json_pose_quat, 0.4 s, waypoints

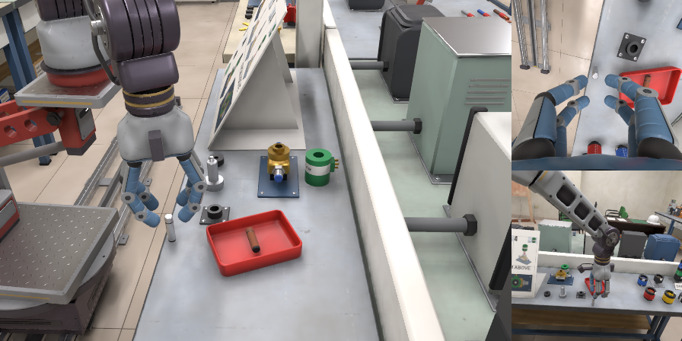R 670 -528 75, 1 -1 -100, 94 34 1, 24, tips 18 -20 146, 18 20 146, -18 20 147, -18 -20 147. Base. Camera 866 -1019 463, -12 83 -54, 99 13 -2
{"arm": {"position": [0.670, -0.528, 0.075], "rotation": [0.007, 0.573, 0.819, -0.001], "gripper": 0.024, "thumb": [0.018, -0.020, 0.146], "index": [0.018, 0.020, 0.146], "middle": [-0.018, 0.020, 0.147], "ring": [-0.018, -0.020, 0.147]}, "base": [0.000, 0.000, 0.000]}

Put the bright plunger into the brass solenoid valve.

{"arm": {"position": [0.667, -0.528, 0.074], "rotation": [0.009, 0.574, 0.819, -0.005], "middle": [-0.018, 0.019, 0.147], "ring": [-0.018, -0.019, 0.147]}}
